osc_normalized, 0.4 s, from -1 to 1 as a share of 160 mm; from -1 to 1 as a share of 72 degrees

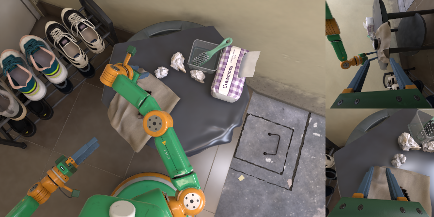R 531 -224 488, 21 -45 -87, -85 -53 6, 36. L 350 28 507, 36 -91 -19, -8 17 -98, 60. Camera 165 -143 1475, 20 -9 -98, -42 -91 0

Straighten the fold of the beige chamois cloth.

[0.010, -0.017, -0.045, -0.002, 0.000, -0.002, 0.32, 0.000, 0.000, 0.000, 0.000, 0.000, 0.000, -0.50]
